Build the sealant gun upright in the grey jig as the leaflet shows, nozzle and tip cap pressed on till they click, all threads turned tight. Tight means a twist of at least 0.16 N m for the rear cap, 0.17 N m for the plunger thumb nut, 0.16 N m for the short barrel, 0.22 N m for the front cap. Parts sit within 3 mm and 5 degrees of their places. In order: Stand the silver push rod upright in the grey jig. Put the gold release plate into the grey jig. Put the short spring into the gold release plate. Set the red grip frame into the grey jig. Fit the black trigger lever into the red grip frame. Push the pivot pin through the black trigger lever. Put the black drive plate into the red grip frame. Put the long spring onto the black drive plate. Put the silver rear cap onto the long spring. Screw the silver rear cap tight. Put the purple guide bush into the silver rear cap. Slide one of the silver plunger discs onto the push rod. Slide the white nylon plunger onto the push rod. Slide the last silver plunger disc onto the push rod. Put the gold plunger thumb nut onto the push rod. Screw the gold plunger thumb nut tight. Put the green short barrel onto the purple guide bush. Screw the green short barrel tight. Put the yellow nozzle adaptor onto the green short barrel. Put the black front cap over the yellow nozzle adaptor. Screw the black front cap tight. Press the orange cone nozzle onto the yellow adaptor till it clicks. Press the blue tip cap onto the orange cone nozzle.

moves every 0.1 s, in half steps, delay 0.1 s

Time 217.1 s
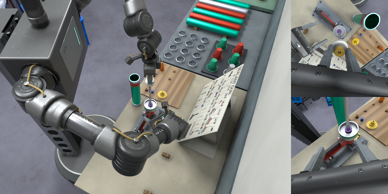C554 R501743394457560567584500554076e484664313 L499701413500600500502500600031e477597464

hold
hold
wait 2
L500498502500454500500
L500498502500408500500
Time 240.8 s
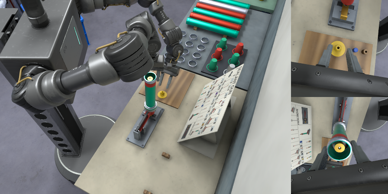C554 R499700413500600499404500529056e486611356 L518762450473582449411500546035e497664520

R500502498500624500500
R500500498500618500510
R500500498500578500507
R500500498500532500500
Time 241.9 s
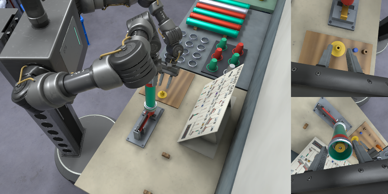C554 R499701413499600500452500588063e488614355 L518762450473582449411500546035e497664520

R498502502502402500500
R498500500500378500500
R498500500500376500500e491480508
R500500500500374500500
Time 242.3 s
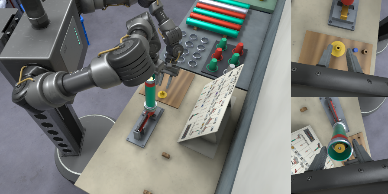C554 R499701413500600500414500551063e487612355 L518762450473582449411500546035e497664520

R500500500500374500500
R500500500500374500500e489480508
R500500500500374498500
R498500500500376500500
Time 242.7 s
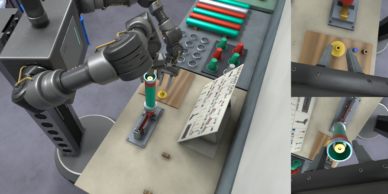C554 R499701413500600500406499466063e485608357 L518762450473582449411500546035e497664520

R500498500500376500500e487480507
R500498500500376500500
R500500500502374500500
R500500500500374500500e487480509
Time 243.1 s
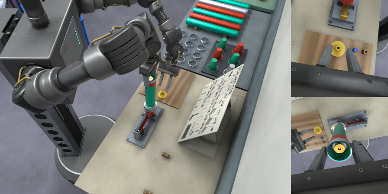C554 R499701413500600500465500406063e482604359 L518762450473582449411500546035e497664520

R500500500500376500500
R500498500500376500500
R500500500500374500500e487480509
R500500500502374500500
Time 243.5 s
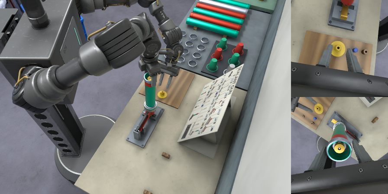C554 R499701413500600500549500413063e480601361 L518762450473582449411500546035e497664520

R498500500500382500486
R498500500500424500500
R500500500500468500500
hold
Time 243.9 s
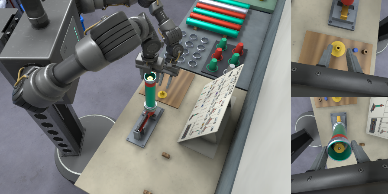C554 R499701413500600500596500471055e478598363 L518762450473582449411500546035e497664520

R500500500500508500500e498496500
R500500500500550500500e501502496
R500500500500594500500
R500500500500620500500
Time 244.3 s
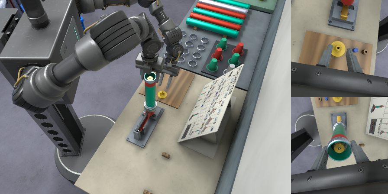C554 R499701413500600500593500462055e478598363 L518762450473582449411500546035e497664520

R500500500500624500500e512516488
R500500500500626500500
R500500500500626500500
R500500500500626500500e512516489
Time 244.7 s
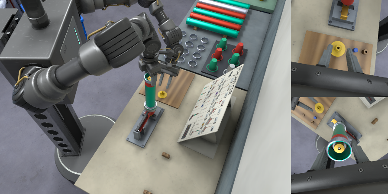C554 R499701413500600500533500405055e480601360 L518762450473582449411500546035e497664520

R500500500500626500500
R500500500500624500500
R500500500500624500500e510518490
R500500500502626500500
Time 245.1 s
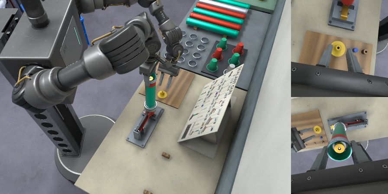C554 R499701413500600499449499414055e483605359 L518762450473582449411500546035e497664520

R498500500502626500500
R498500500500626500500e510518490
R500500498500626500500
R500500500500626500500
